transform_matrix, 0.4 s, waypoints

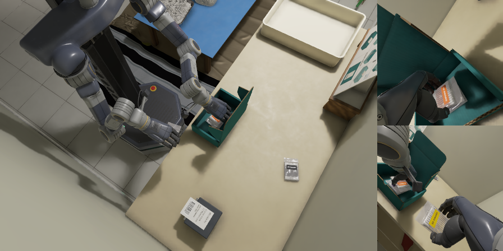R 473 -213 173, 14 3 -99, 97 21 14, 52, tips 15 14 124, 21 82 125, 4 82 125, -13 80 121, -27 78 109. L 573 16 59, 1 26 -97, -100 5 0, 53, tips 14 -14 124, 21 -81 125, 4 -83 125, -12 -76 121, -28 -78 109. Base. Camera 795 -418 1194, -26 26 -93, 83 56 -7
right matrix: -0.209 0.968 0.137 0.473 0.978 0.207 0.032 -0.213 0.003 0.141 -0.990 0.173; gripper: 0.052; thumb: 0.015 0.014 0.124; index: 0.021 0.082 0.125; middle: 0.004 0.082 0.125; ring: -0.013 0.080 0.121; little: -0.027 0.078 0.109
left matrix: -0.049 -0.999 0.008 0.573 -0.964 0.050 0.260 0.016 -0.260 0.005 -0.966 0.059; gripper: 0.053; thumb: 0.014 -0.014 0.124; index: 0.021 -0.081 0.125; middle: 0.004 -0.083 0.125; ring: -0.012 -0.076 0.121; little: -0.028 -0.078 0.109
base: 0.000 0.000 0.000

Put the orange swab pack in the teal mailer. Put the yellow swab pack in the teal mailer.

right matrix: -0.207 0.969 0.135 0.474 0.978 0.204 0.032 -0.214 0.004 0.138 -0.990 0.173; gripper: 0.038; thumb: 0.015 0.028 0.122; index: 0.021 0.073 0.124; middle: 0.004 0.077 0.124; ring: -0.013 0.078 0.122
left matrix: -0.049 -0.999 0.009 0.573 -0.964 0.049 0.262 0.016 -0.262 0.004 -0.965 0.033; gripper: 0.039; thumb: 0.014 -0.029 0.122; index: 0.021 -0.073 0.125; middle: 0.004 -0.077 0.124
base: 0.000 0.000 -0.001
